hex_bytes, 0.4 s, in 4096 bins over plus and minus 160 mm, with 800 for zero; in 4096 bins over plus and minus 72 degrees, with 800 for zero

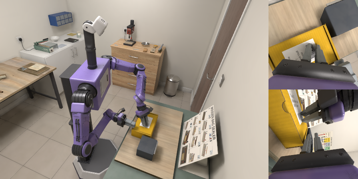R 50 869 751, 90 0 -43, 0 -100 0, 12. L 141 888 778, 28 89 -37, -81 1 -59, 17. Base. Camera 991, 4 59 81, 100 -6 0

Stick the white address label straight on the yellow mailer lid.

728853869800800800A2283A7E1748800800800C1A800800800
